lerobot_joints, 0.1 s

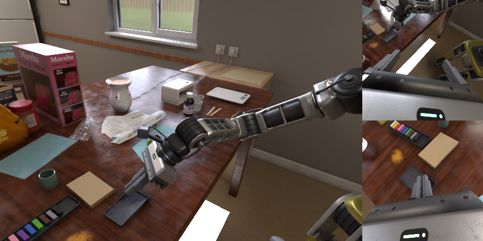R joints 39 35 -34 95 -151 68 28, 611 -240 40, 71 5 -70, 8 -100 1, 3. L joints 65 39 -36 101 -67 91 -47, 418 89 250, -12 -78 -62, -96 25 -12, 110. Torso joints 437. Camera 601 158 447, -23 -85 -47, -97 23 6
{"right_j1.pos": 38.8, "right_j2.pos": 35.3, "right_j3.pos": -34.2, "right_j4.pos": 94.5, "right_j5.pos": -151.5, "right_j6.pos": 67.8, "right_j7.pos": 28.3, "right_grip.pos": 3, "left_j1.pos": 64.9, "left_j2.pos": 39.5, "left_j3.pos": -36.2, "left_j4.pos": 100.8, "left_j5.pos": -67.5, "left_j6.pos": 90.6, "left_j7.pos": -47.3, "left_grip.pos": 100, "t1.pos": 437.4}

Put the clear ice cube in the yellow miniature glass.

{"right_j1.pos": 35.2, "right_j2.pos": 43.5, "right_j3.pos": -30.7, "right_j4.pos": 101.2, "right_j5.pos": -142.3, "right_j6.pos": 67.0, "right_j7.pos": 23.3, "right_grip.pos": 5, "left_j1.pos": 64.9, "left_j2.pos": 39.5, "left_j3.pos": -36.2, "left_j4.pos": 100.8, "left_j5.pos": -67.5, "left_j6.pos": 90.6, "left_j7.pos": -47.3, "left_grip.pos": 100, "t1.pos": 437.4}
